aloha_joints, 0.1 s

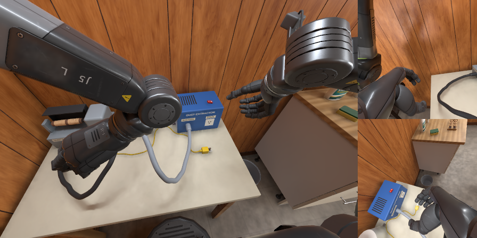R joints 124 67 -94 138 -92 96 -5, 370 -244 1203, 56 46 -68, 6 -85 -52, 46, tips 15 16 124, 21 77 125, 4 78 125, -13 78 122, -28 80 109. L joints 142 4 -122 121 -44 106 23, 259 161 1175, 15 38 -91, 41 -86 -30, 50, tips 15 -14 124, 24 -79 125, 6 -80 125, -10 -40 66, -22 -39 60. Torso joints 371. Base. Head -9 46. Camera 71 -15 1464, 69 -11 -72, -16 -99 0
[2.477, 0.074, -2.132, 2.119, -0.765, 1.854, 0.400, 0.52, 0.015, -0.014, 0.124, 0.024, -0.079, 0.125, 0.006, -0.080, 0.125, -0.010, -0.040, 0.066, -0.022, -0.039, 0.060, 2.157, 1.171, -1.641, 2.400, -1.606, 1.681, -0.089, 0.48, 0.015, 0.016, 0.124, 0.021, 0.077, 0.125, 0.004, 0.078, 0.125, -0.013, 0.078, 0.122, -0.028, 0.080, 0.109, 0.371, 0.000, 0.000, 0.000, -0.159, 0.800]

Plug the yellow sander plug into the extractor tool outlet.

[2.477, 0.075, -2.132, 2.120, -0.766, 1.854, 0.400, 0.52, 0.015, -0.015, 0.124, 0.024, -0.079, 0.125, 0.007, -0.080, 0.125, -0.010, -0.041, 0.065, -0.021, -0.039, 0.059, 2.157, 1.169, -1.641, 2.400, -1.606, 1.681, -0.088, 0.68, 0.015, 0.002, 0.125, 0.022, 0.093, 0.127, 0.004, 0.089, 0.127, -0.012, 0.061, 0.113, -0.026, 0.070, 0.107, 0.371, 0.000, 0.000, -0.001, -0.160, 0.800]
